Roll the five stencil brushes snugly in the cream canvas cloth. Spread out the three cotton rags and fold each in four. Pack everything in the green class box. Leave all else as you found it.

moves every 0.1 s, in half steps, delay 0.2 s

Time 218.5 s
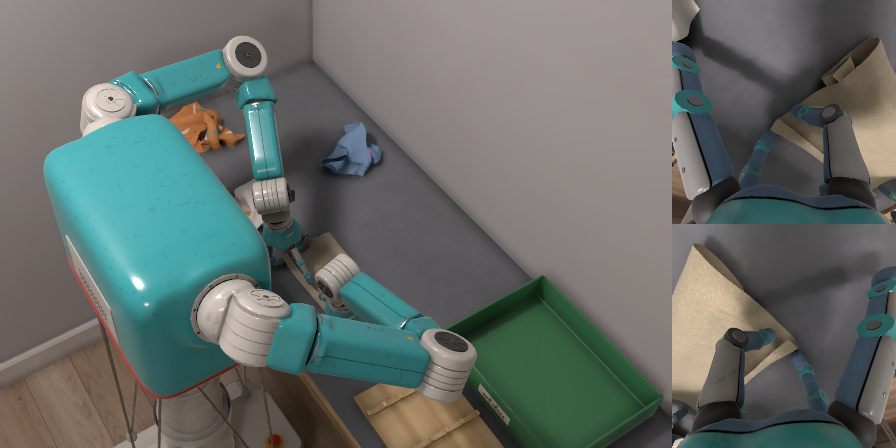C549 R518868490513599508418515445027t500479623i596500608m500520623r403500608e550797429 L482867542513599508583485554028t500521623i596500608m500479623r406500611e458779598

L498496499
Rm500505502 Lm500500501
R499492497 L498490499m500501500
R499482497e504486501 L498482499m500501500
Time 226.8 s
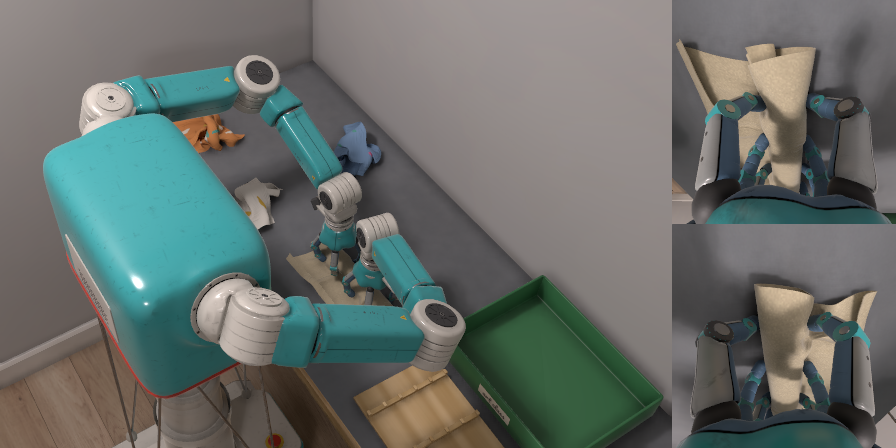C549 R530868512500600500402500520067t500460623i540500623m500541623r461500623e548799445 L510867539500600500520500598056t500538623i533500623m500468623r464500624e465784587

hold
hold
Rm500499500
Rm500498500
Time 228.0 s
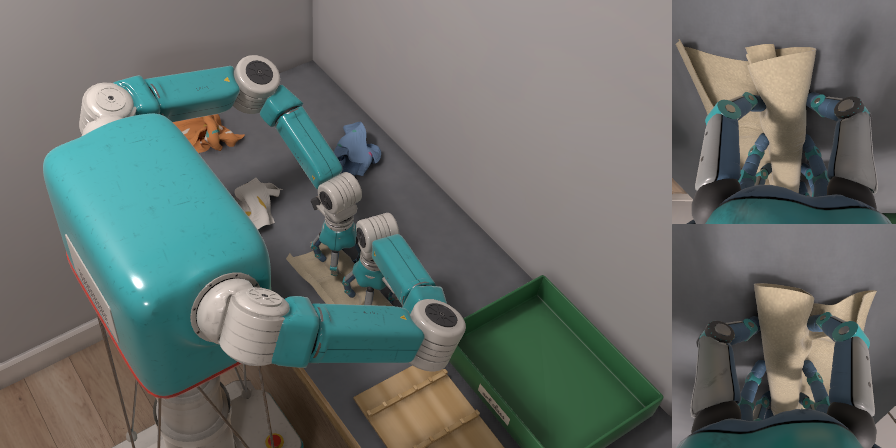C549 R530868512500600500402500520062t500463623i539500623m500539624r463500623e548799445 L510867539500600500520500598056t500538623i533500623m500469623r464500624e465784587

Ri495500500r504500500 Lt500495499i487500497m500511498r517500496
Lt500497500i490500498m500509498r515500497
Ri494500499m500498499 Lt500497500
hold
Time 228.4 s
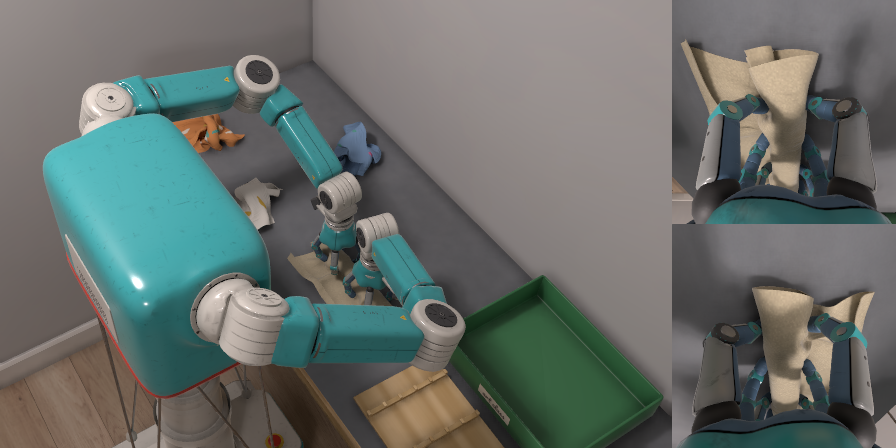C549 R530868512500600500402500520058t500467624i538500624m500538624r467500623e548799445 L510866539500600500520500598051t500535623i530500623m500471623r465500624e465784587

Ri497500499 Lt500496499r516500496
Rt500506498i494500498m500492498r506500498 Li490500498
Rt500509497i488500497m500487497r511500497 Lm500509498
Rt500512496i484500496m500483496r515500495
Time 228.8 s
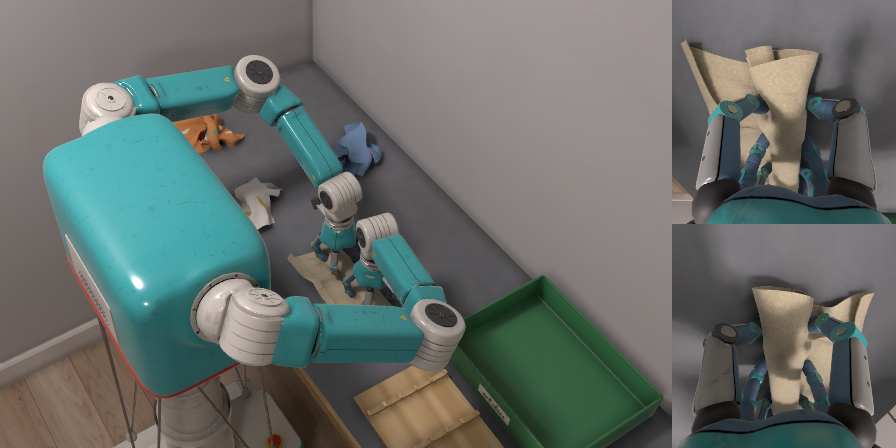C549 R530868512500600500402500520058t500467624i538500623m500539624r467500623e548799445 L510866539500600500520500598051t500535623i530500623m500471623r465500624e465784587

Rr514500496
Rt500510497
Lm500509497
hold
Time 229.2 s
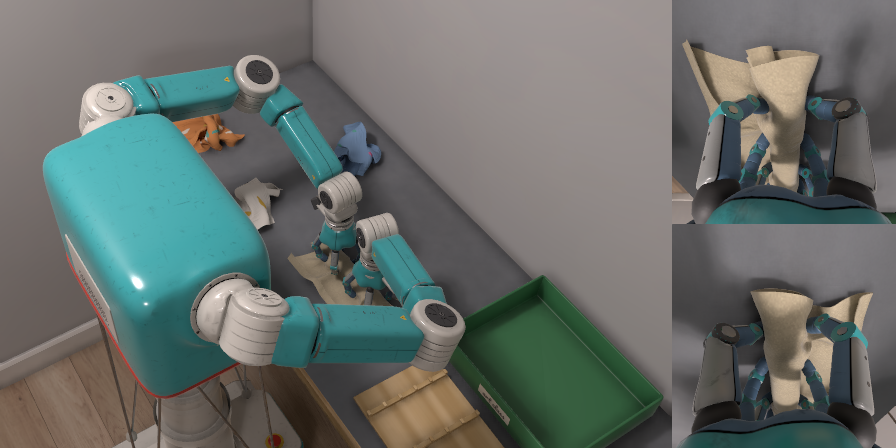C549 R530868512500600500402500520054t500469623i537500623m500537623r468500623e548799445 L510866539500600500520500598050t500535623i529500623m500471623r465500624e465784587

hold
hold
hold
hold
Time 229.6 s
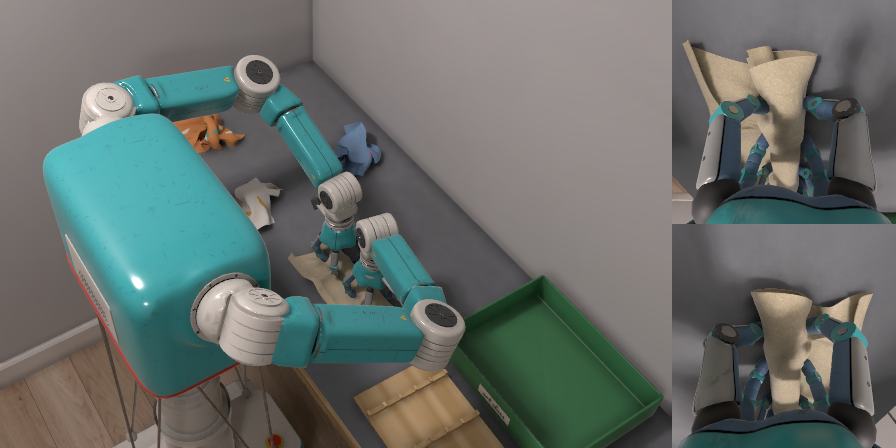C549 R530869512500600500402500520054t500469623i537500623m500537623r468500623e548799445 L510866539500600500520500598050t500535623i529500623m500471623r465500624e465784587

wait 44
R500492500 L497500501
R500488500 L497496501
R502486501 L497492501
R500486500 L498490499t500496499i490500497m500510497r517500496
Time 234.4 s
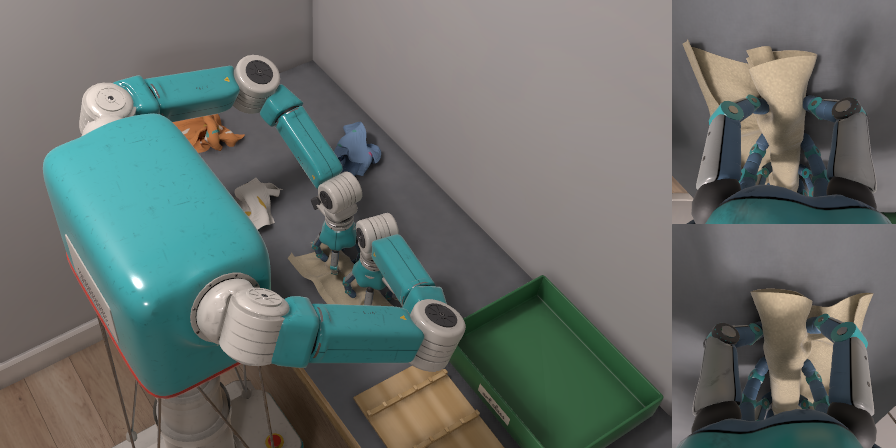C549 R530868512500600500402500520054t500469623i537500623m500537623r468500623e548799445 L510866539500600500520500598050t500534623i529500623m500471623r465500624e465784587

R501486498 L498490499t500496499i489500497m500511497r518500495
R501486498i486500497 L498488499t500500501i495500498m500505499r513500497
R498490499t500501501i498500501m500497500r501500501 L498488499t500502501i500500501m500499501r505500500
R498488499t500496503i507500503m500506503r493500503 L501486498t500501501i511500502m500489502r489500502
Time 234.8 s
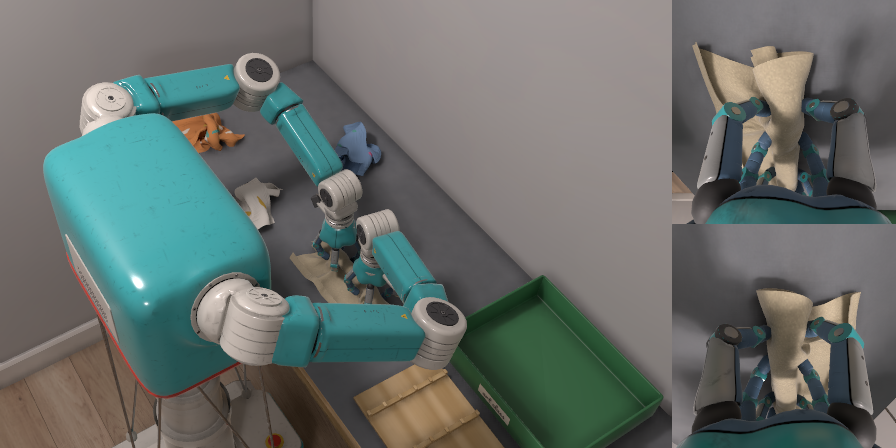C549 R530866513500600500402500520040t500475621i529500621m500529621r476500621e548798445 L510865539500600500520500598040t500531622i523500621m500477621r473500623e465783588

R498488499r493500503 L501488498m500490502
R498490499t500499501i504500501m500504501r496500501 L498490499i508500501r492500500
Rm500501500r499500501 L498494499r497500500
hold
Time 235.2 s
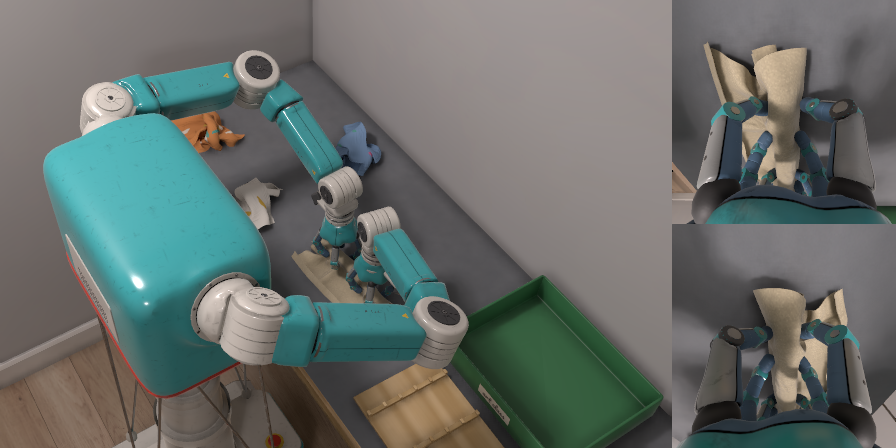C549 R531864513500600500402500520040t500474623i529500623m500529623r475500622e549797445 L510863539500600500520500598046t500532623i528500623m500472622r471500623e465781588

hold
hold
hold
Rt500497501i502500501m500502501r498500501 Lt500509500i509500500m500491500r492500500
Rt500486502i512500502m500512502r487500502 Lt500517500i517500500m500482500r483500500
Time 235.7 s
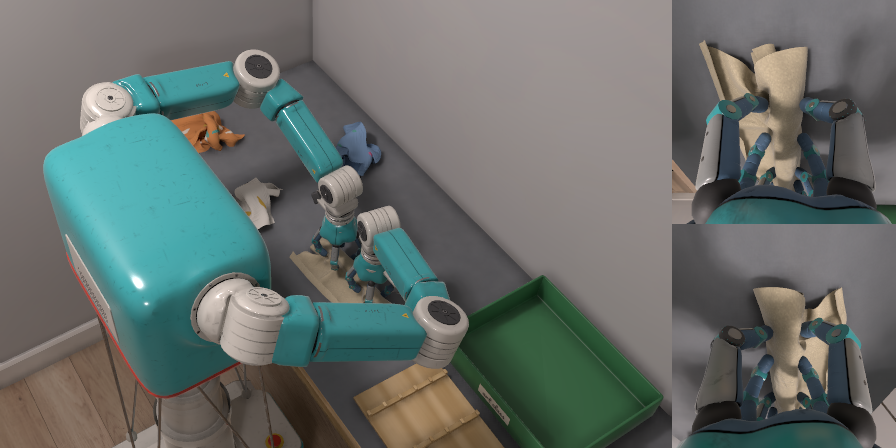C549 R530864513500600500402500520041t500475623i530500623m500529623r474500623e549796445 L510862539500600500520500598049t500531623i531500623m500469623r468500623e465781588

Rt500473501i522500501m500523501r474500501 L498498499501500498500t500523500i524500500m500476500r477500500
R498498499501500498500t500473499i523500499m500524499r473500499 Lt500517500r482500500
L500498500
L500500500
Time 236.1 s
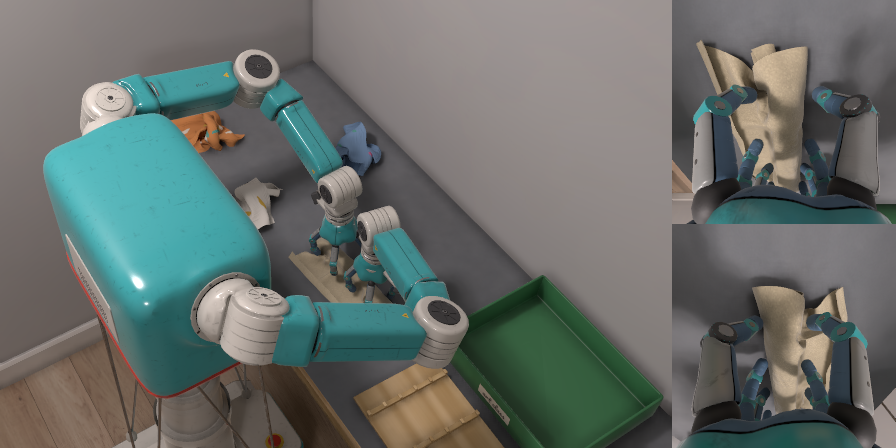C549 R530864513500600500402500520075t500456625i545500625m500544625r457500625e549796445 L510862539500600500520500598087t500551623i550500624m500450624r450500624e465781588

R500498500503500499500 L500500500503500499500
Ri502500500m500502500
L498498499501500498500
R498498499501502498500
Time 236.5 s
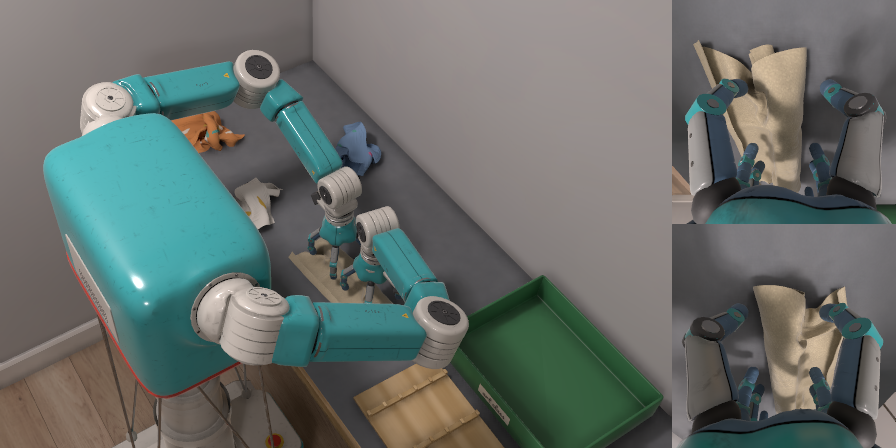C549 R531864513501600501402501520099t500444623i556500623m500556623r444500623e549797445 L510863539501600501520499598099t500556623i557500623m500444623r444500623e465781588

L498498499501500498500
L501498498
hold
R500498500
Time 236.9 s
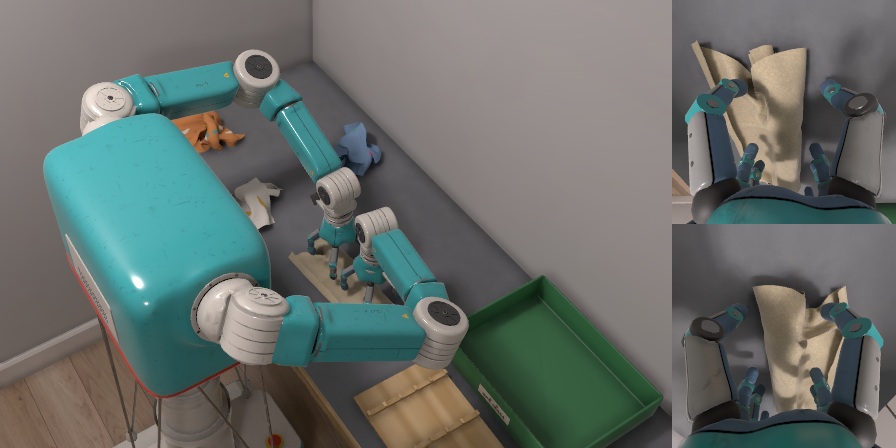C549 R530864513502600501402502521100t500444623i557500623m500557623r444500623e549797444 L510863539502600501520498598099t500556623i557500623m500444623r444500623e465781588

L498498499
R498498499501500498500 L498498499501500498500
hold
hold
hold
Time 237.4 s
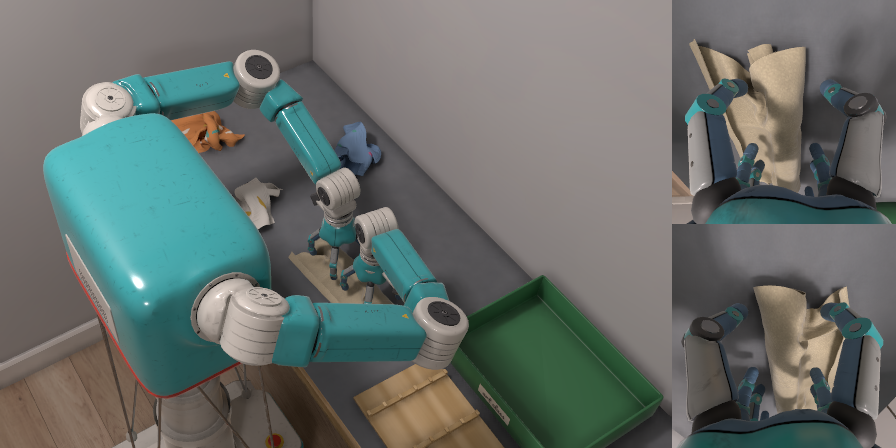C549 R531864513503600502402502521100t500444623i557500623m500557623r444500623e549797445 L510863539503600501520498598099t500556623i557500623m500444623r444500623e465781588

R498506499503500499500 L498506499503500499500
R498514499503500497500 L498514499503500497500
R499516497503500497500 L497518497504500495500
R498514499503500497500 L498516499
R498508499501500496500 L498510499501500498500
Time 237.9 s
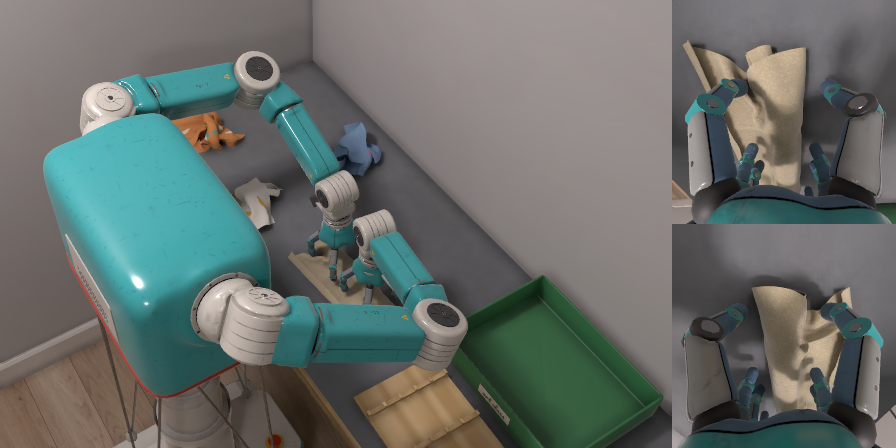C549 R531866513504600503402504521100t500444623i557500623m500557623r444500623e548798444 L510865539504600503520496598099t500556623i557500623m500444623r444500623e465782587

R498502499
L498500499
hold
Rt500496500i503500500m500503500r496500500 Lt500503500i502500501m500497500r497500500
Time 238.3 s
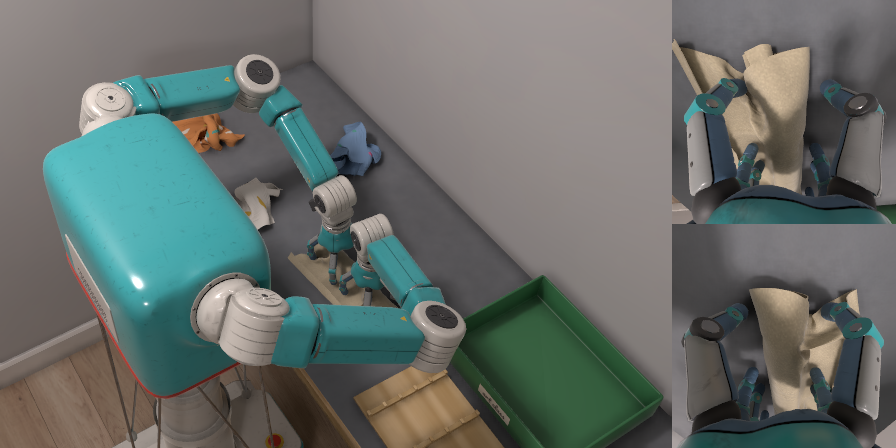C549 R530868513506600504402505520100t500444623i557500623m500557623r444500623e548799444 L510867539505600504520495598099t500556623i557500623m500444623r444500623e465783587

R497500497t500488500i513500500m500512500r488500500 L496500499t500512500i512500500m500489500r489500500
R493500495t500486501i520500499m500515500r484500500 L495500496t500515500i520500499m500484500r484500500
R492500493i520500498 L491500495i522500497
R492500493t500495500i514500497 L491502495i516500496
R494500494t500498499 L491500497t500502500i508500497
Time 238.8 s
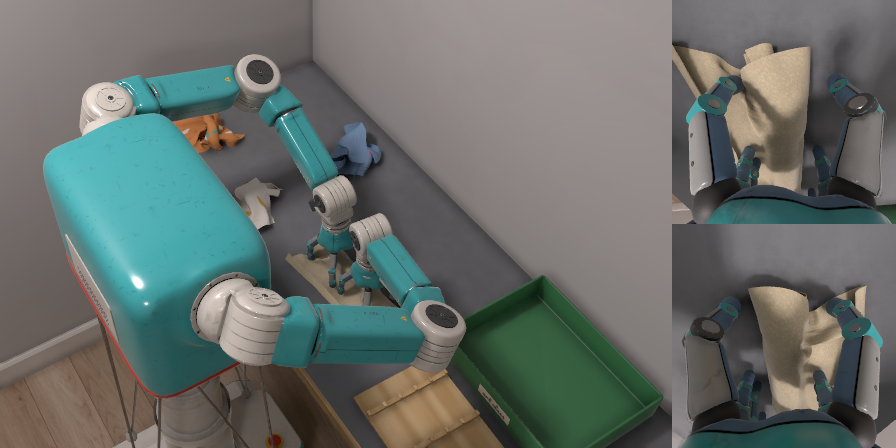C549 R530868513506600503402505520121t500433624i568500624m500567623r433500624e548799444 L510867539505600504520495598120t500567623i565500624m500433624r434500624e465783587

R494498494i499500500 L491498495i501500500
R493496495i494500502 L491498495i494500503
R493496495i493500502 L493498495i492500503
R492498497i494500501 L493498495
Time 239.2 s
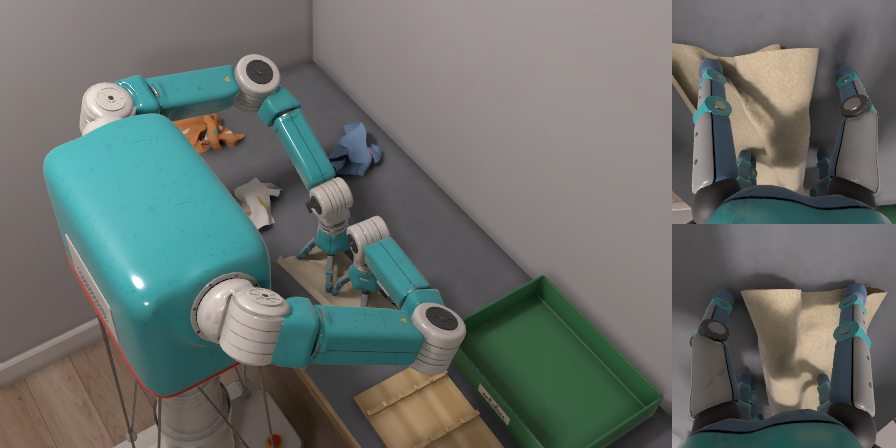C549 R529868512506600504402505520126t500428623i580500621m500573623r427500623e548799443 L508867538506600503520495598126t500573623i581500620m500427623r427500623e465783587

R493500495i495500499 L493498495i494500501m500501500
R493500495i495500498 L493498495i495500501
R493498495 L493498495i496500501
Li497500501
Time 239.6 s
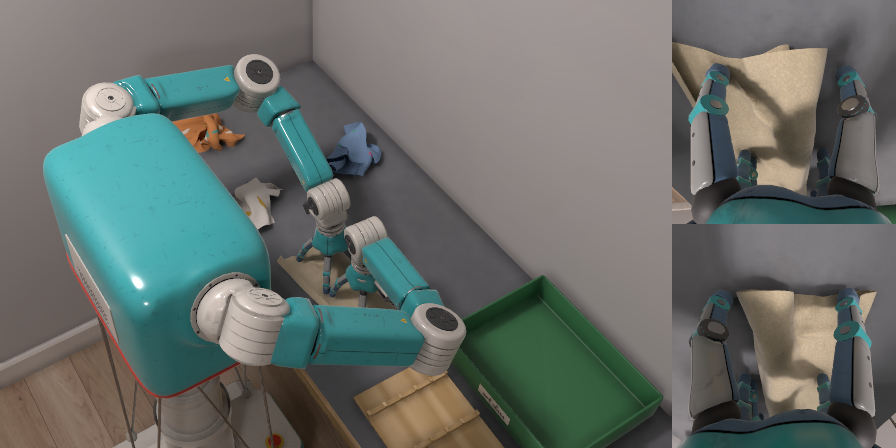C549 R527868511506600503402505520126t500428623i574500623m500573623r427500623e548799443 L507867537505600504520495598126t500573623i575500622m500427623r427500623e465783588

Ri500500501 Li498500501
Ri502500501
Ri502500501
R498498499i502500501 Li499500501
hold
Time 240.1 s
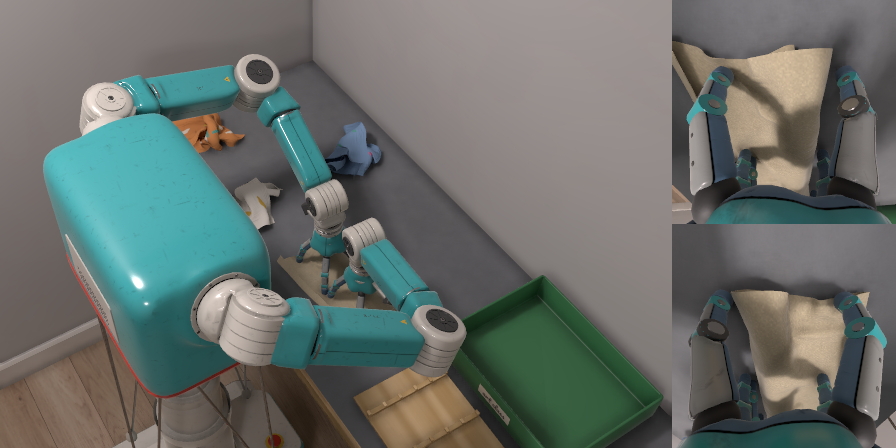C549 R527868510506600504402505520126t500428623i572500623m500573623r427500623e548800443 L506867537505600504520495598126t500573623i572500623m500428623r427500623e465783588

R498496499i501500501 L500496500
R500488500 L500488500
R502480501 L500480500
R504476501499500502500 L504474501500500500500i501500500
R508476503499500504500i499500500 L507474505497500503500
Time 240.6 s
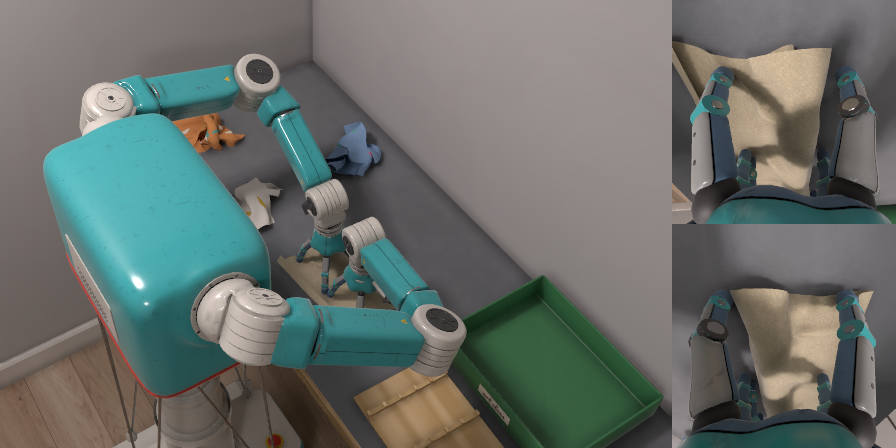C549 R527867510506600504402505520126t500428623i573500623m500573623r427500623e548799443 L506866537505600504520495598126t500573623i571500624m500428623r427500623e465783588

R513476506496500505500 L512476508496500505500
R514480509496500505500 L514480509496500505500
R511482510496500505500 L512482508496500505500
R508484507496500505500 L508486507496500505500
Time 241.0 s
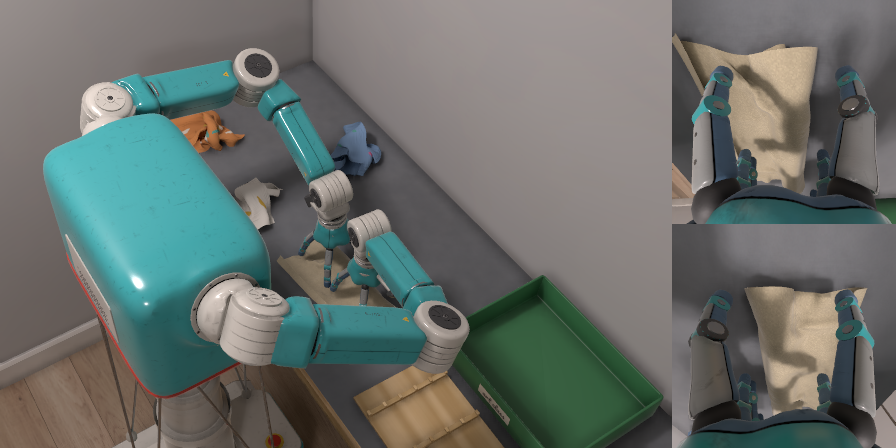C549 R528863511503600502402503521126t500428623i572500624m500573623r427500623e549797443 L508862538503600502521497598126t500573623i572500624m500428623r427500623e465780589

R503490503 L505490504
hold
hold
Rt500502500i499500499m500498500r502500500 Lt500498500i499500500m500502500r502500500
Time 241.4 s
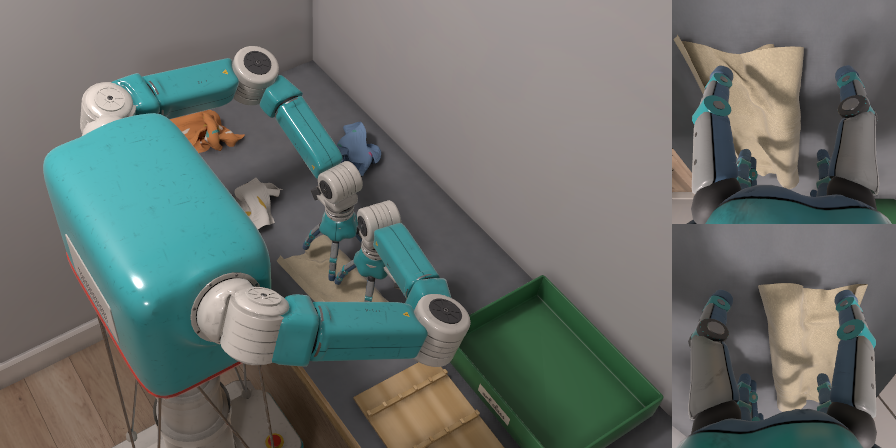C549 R530860513500600500402500521126t500428623i572500624m500573623r427500623e549795445 L510859539500600500521500598126t500573623i573500624m500428623r427500623e465779589

Rt500511500i490500500m500490500r510500500 Lt500490500i490500500m500510500r510500500
Rt500512500i489500500m500488500r512500500 Lt500488500i489500500m500512500r512500500
Rt500511500i489500500m500489500r511500500 Lt500489499i490500499m500511499r510500499
Rt500507500i490500500m500489500r510500500 Lt500493499i491500499m500511499r510500499
Rt500505500i490500500m500489500r511500500 Lt500494500i490500500m500511500r511500500
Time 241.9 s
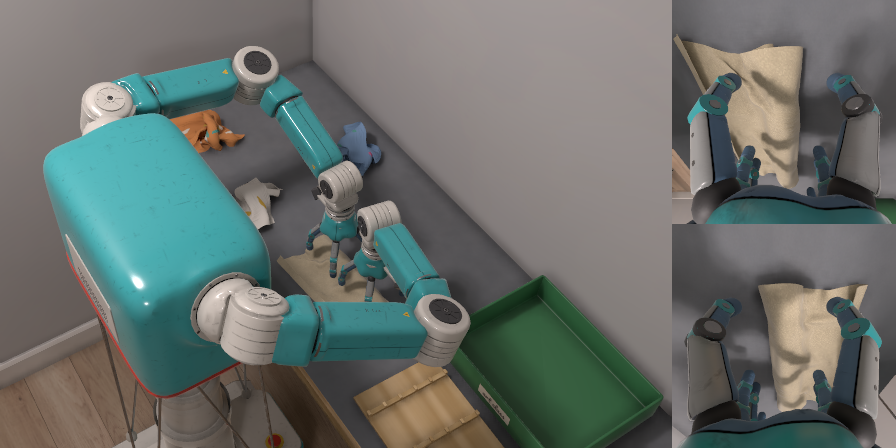C549 R530860513500600500402500521110t500438623i562500624m500562623r438500624e549795445 L510859539500600500521500598110t500562623i562500624m500439624r438500624e465779589

Rt500504500i490500500m500491500r510500500 Lt500495500i490500500m500505500r505500500
Rt500505500i497500500m500496500r503500500 Lt500495500i496500500m500505500r505500500
Rt500507500i497500500m500497500r503500500 Lt500494500i496500500r504500500
Rt500499501i496500500m500494500r505500500 Lt500501501i495500500m500507500r507500500
